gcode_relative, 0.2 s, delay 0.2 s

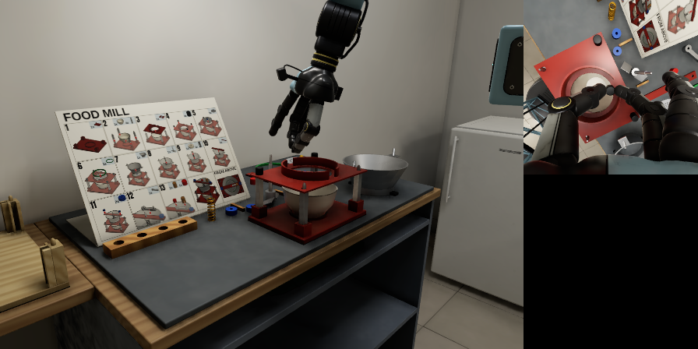R 557 -118 195, 26 17 -95, 70 -72 6, 12, tips 0 -19 175, 30 95 176, 0 16 178, -30 94 176. Base. Camera 175 722 393, 47 -83 -29, -87 -50 0

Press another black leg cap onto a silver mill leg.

G91 G1 X-23.0 Y38.5 Z0.6 A0.0 B0.1 C-3.0 S0.0
